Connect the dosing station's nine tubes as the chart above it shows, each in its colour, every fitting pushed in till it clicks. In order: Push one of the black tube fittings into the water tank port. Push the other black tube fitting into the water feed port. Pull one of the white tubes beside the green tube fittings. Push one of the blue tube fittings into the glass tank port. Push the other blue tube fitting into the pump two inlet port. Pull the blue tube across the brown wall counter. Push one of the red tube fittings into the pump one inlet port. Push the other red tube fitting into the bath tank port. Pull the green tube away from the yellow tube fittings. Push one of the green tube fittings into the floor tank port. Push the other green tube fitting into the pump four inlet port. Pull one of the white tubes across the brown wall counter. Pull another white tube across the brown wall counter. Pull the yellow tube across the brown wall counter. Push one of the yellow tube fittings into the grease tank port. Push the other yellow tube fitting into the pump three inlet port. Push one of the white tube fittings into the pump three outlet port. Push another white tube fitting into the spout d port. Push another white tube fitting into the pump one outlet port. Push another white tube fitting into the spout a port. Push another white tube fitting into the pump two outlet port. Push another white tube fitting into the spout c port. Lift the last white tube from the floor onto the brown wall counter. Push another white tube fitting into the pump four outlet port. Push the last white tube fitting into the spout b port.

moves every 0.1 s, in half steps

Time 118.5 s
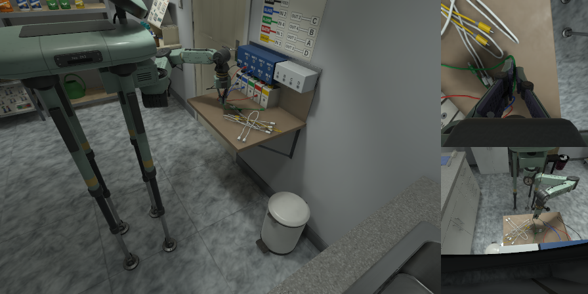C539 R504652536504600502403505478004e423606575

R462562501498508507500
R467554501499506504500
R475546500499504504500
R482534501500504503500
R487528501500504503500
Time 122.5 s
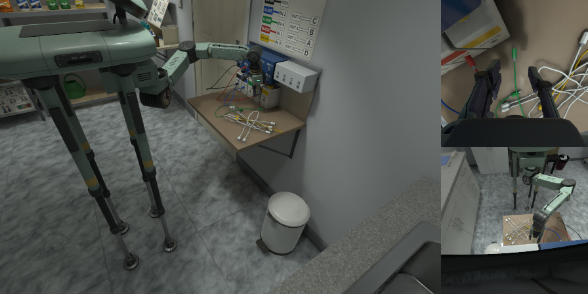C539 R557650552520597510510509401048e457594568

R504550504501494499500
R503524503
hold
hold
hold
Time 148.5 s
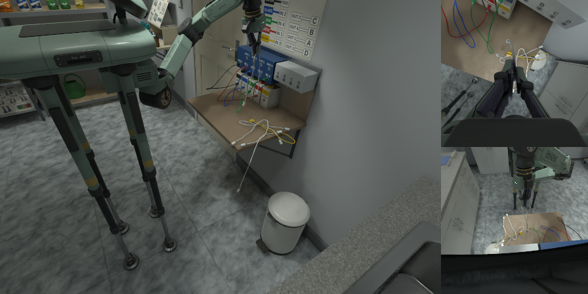C539 R542576517524596515582489444004e463565549

hold
hold
hold
hold
hold
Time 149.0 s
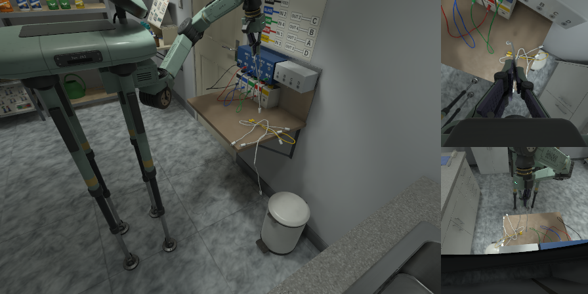C539 R542575517524596515582489444004e463565549

hold
hold
hold
hold
hold
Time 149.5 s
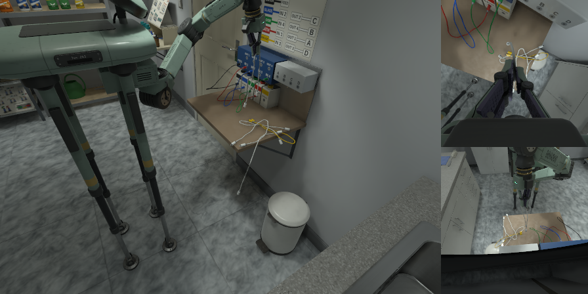C539 R542575517524596515582489444004e463565549

hold
hold
hold
hold
hold
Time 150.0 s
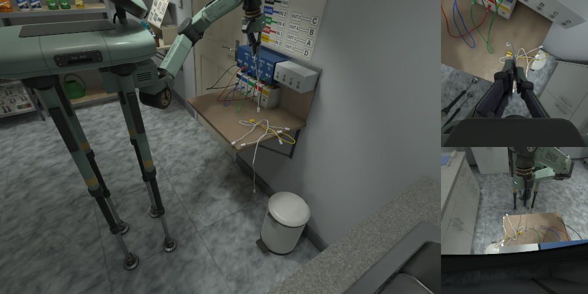C539 R542575517524596515582489444004e463565549

hold
hold
hold
hold
hold
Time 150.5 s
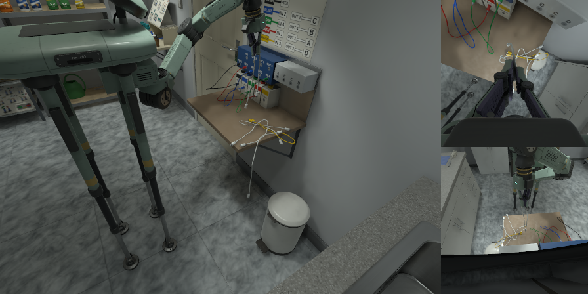C539 R542575517524596515582489444004e463565549

hold
hold
hold
hold
hold
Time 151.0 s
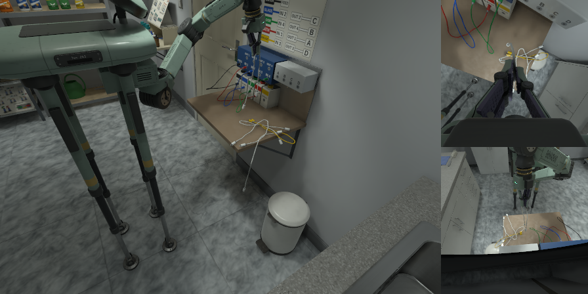C539 R542575517524596515582489444004e463565549

hold
hold
hold
hold
hold
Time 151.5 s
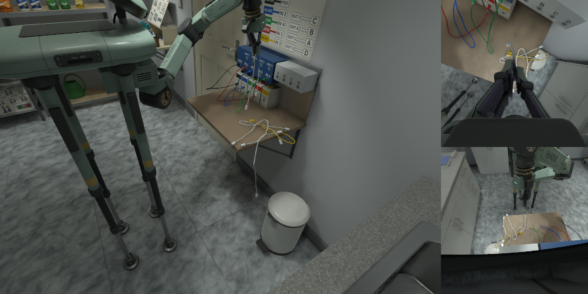C539 R542575517524596515582489444004e463565549

hold
hold
hold
hold
hold
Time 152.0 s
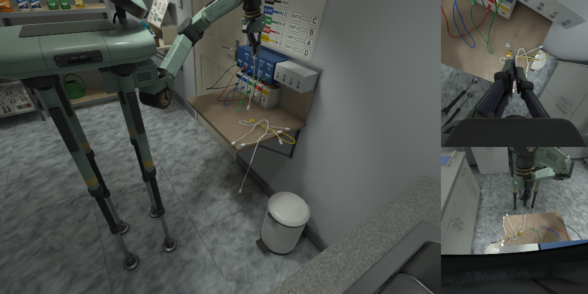C539 R542575517524596515582489444004e463565549

hold
hold
hold
hold
hold
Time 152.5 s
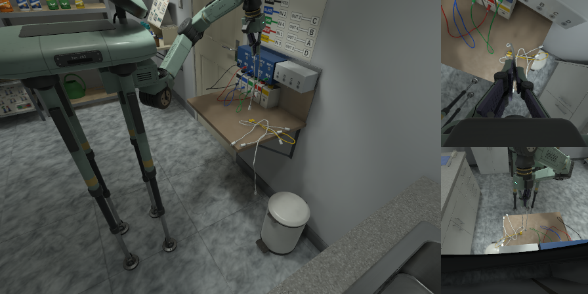C539 R542575517524596515582489444004e463565549

hold
hold
hold
hold
hold
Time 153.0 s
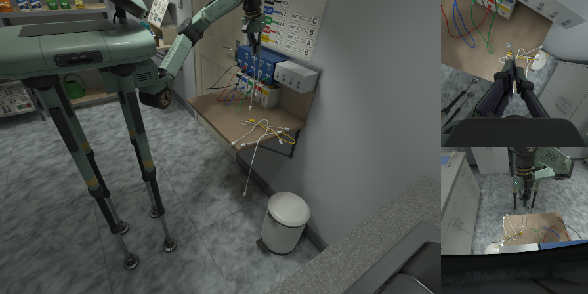C539 R542575517524596515582489444004e463565549

hold
hold
hold
hold
hold
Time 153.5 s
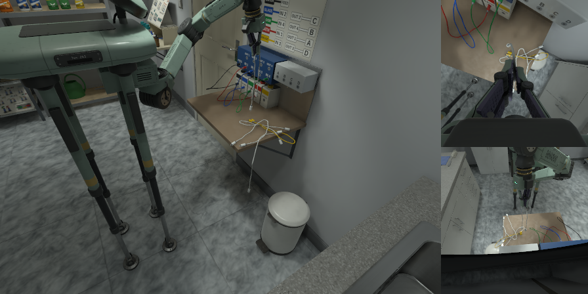C539 R542575517524596515582489444004e463565549

hold
hold
hold
hold
hold
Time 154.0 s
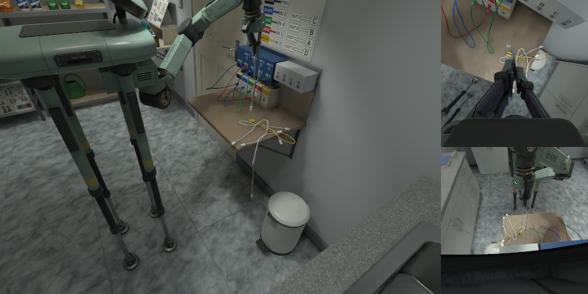C539 R542575517524596515582489444004e463565549

hold
hold
hold
hold
hold
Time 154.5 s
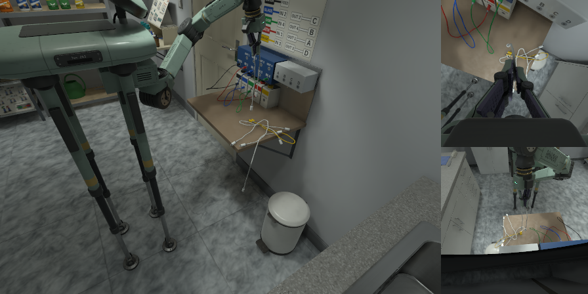C539 R542575517524596515582489444004e463565549

hold
hold
hold
hold
hold
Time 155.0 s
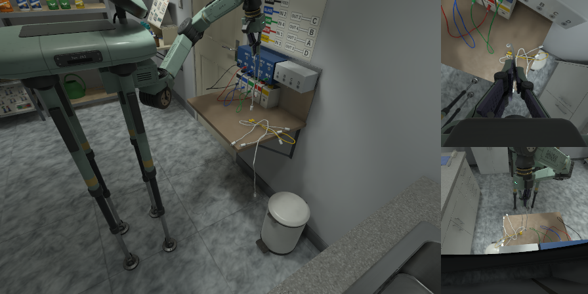C539 R542575517524596515582489444004e463565549

hold
hold
hold
hold
hold
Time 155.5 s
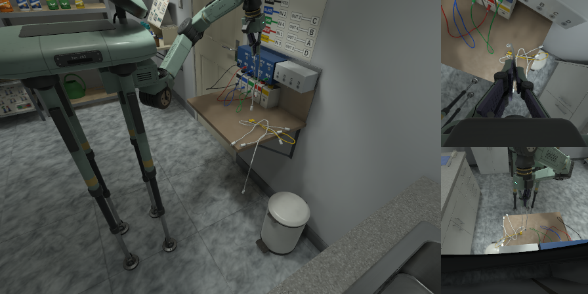C539 R542575517524596515582489444004e463565549

hold
hold
hold
hold
hold
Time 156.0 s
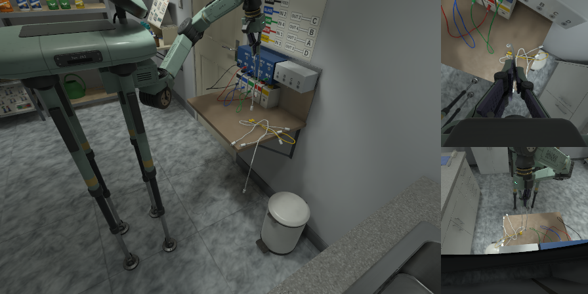C539 R542575517524596515582489444004e463565549

hold
hold
R496500501500502500500
R493500501500504500500
R489502503500510503500
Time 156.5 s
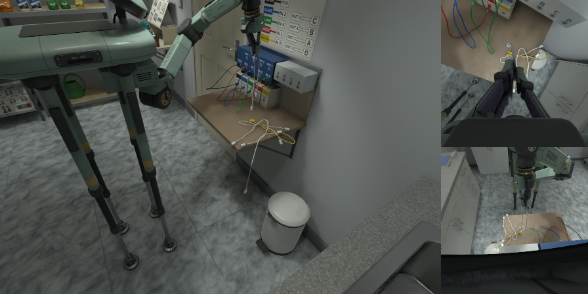C539 R541576517524596515581489442004e463565550

R484502504501514504500
R477502505500518506500
R472504505500522506500
R465506509501530507500e479512518
R457506511503534509500e470506518
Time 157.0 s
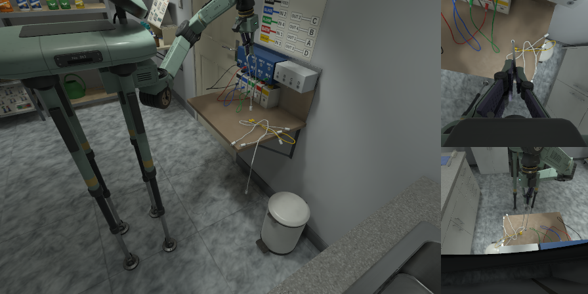C539 R534577519522597511567493426004e460568554

R450506512503540511500e459502518
R446508513504544513500e453500518
R440510516504546513500e447502518
R436514518506544511500e443504519
R436522520504542510500e440512522
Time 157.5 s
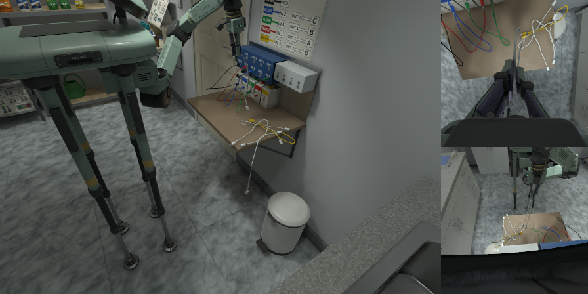C539 R518580523516598508534502406004e447569559

R436528523504540510500e440518525
R440536528503532509500e443526525
R440544533503526509500e442534526
R442552540504518507500e437538525
R444554543503512506500e421526516
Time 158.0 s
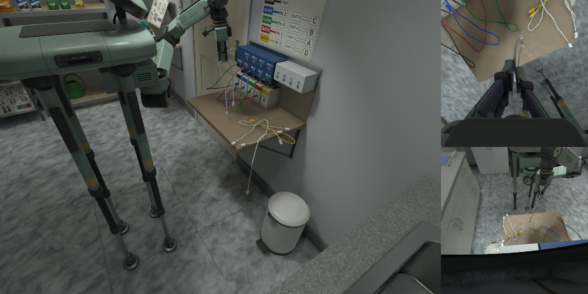C539 R503591532512599508510507401004e431577566

R446560550500508506500e404516504
R444564557499502504500e401522502
R448570564499496504500e404526496
R451572567499492504500e411526492
R452574569499490504500e419534492
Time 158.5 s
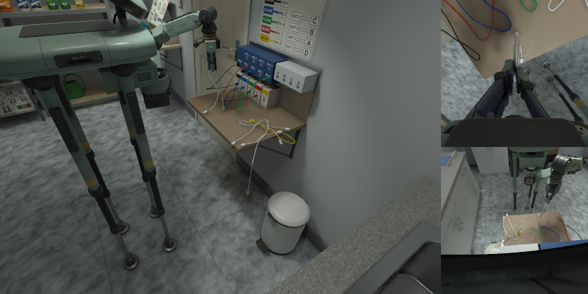C539 R489609548508599507511506401004e407583566

R454574573497490503500e421526485
R454574573497490503500e429528485
R454574570499490504500e441532488
R457578567499490504500e445520481
R460582565497490503500e449518480
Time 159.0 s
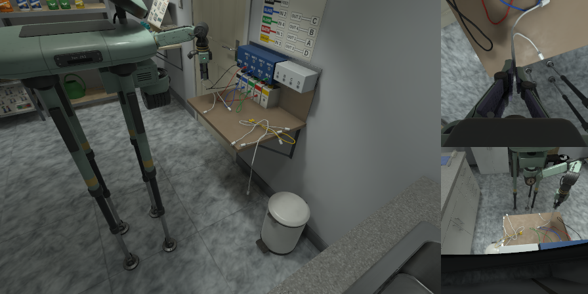C539 R478629566504600504520503402004e389591563

R462584562499490501500e461532488
R465588556499490501500e469546497
R468586551499490504500e477544500
R471584545499490504500e483540500
R477574536500492503500
